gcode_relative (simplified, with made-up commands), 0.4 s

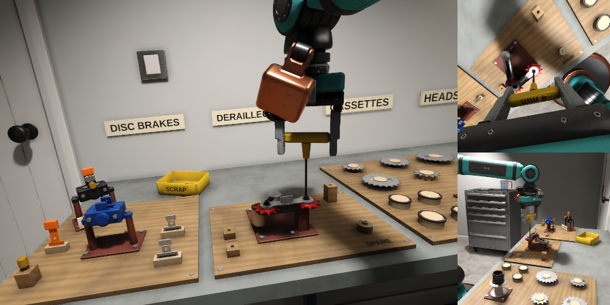R 515 -5 994, 0 1 -100, -68 -73 0, 75. Camera 175 264 1108, 91 -33 -26, -36 -93 -8

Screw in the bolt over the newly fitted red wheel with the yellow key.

G91 G1 X0.1 Y0.0 Z-2.9 A-0.2 B0.1 C-28.4 S65.3
